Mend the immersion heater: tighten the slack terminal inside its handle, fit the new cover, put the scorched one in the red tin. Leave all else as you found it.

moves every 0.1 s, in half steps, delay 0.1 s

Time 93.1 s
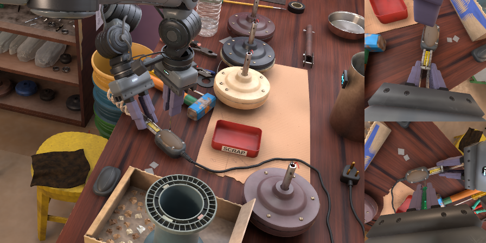C542 R510673451500600501433500574013e466574399 L497694459544577453427500432025e474607564

R498506500500390498500
R498506500500392498500
R498506500498392500500e499490510
R498506498498392500500e501500504
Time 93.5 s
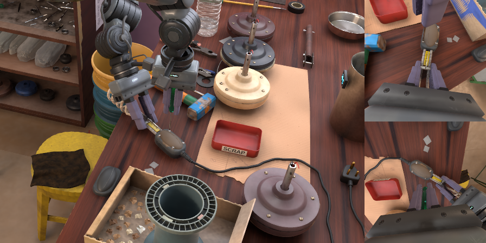C542 R510673451500600500400500491013e465568402 L497694459544577453427500432025e474607564

R498506498500392500500e500504502
R498506498500392500500e500500500
R498506498500392498500e500506500
R500506498500392498500e500510502
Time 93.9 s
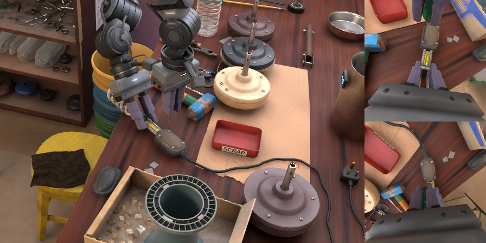C542 R510673451500600500438500422013e465568402 L497694459544577453427500432025e474607564

R500506498500390500500e500502502
R500506498500392500500e500502502
R500506498500392498500e500502500
R500506498500392498500e500502500
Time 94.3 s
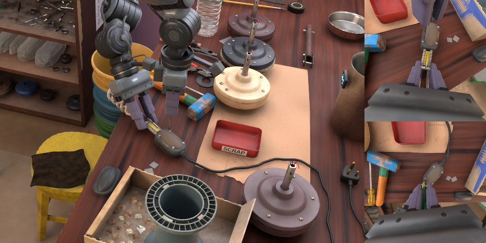C542 R510673451499600500505500400013e465568402 L497694459544577453427500432025e474607564

R500506498500392498500e500502502
R500506498500392498500e500500500
R500506500500392500500e500504502
R500506500500392500500e500506502
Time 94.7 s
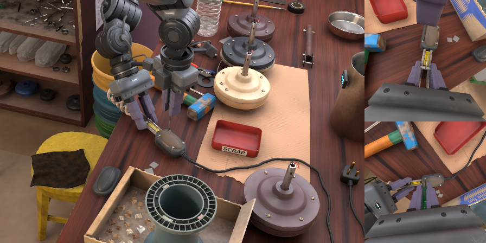C542 R510673451499600500582501443013e465568402 L497694459544577453427500432025e474607564

R500506500500390498500e500506502
R500506500500390498500e500500500
R500506500500392500500e500504502
R500506500500400500500e500504502
